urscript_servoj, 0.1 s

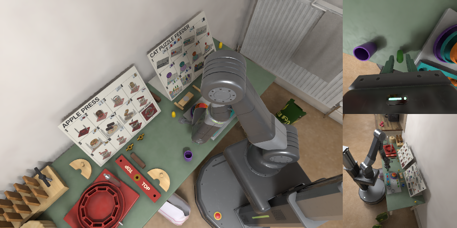R joints -57 44 124 0 12 5, 273 206 51, 0 0 -100, 78 -63 0, 33. Torso joints 434. Base. Camera -38 448 1068, 43 -15 -89, -39 -92 -3
servoj([-0.9875, 0.7730, 2.1642, 0.0060, 0.2025, 0.0884])
rq_move(179)
set_torso([0.434])
set_base([0.000, 0.000, 0.0000])

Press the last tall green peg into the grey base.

servoj([-0.9883, 0.8162, 2.1616, 0.0066, 0.1620, 0.0887])
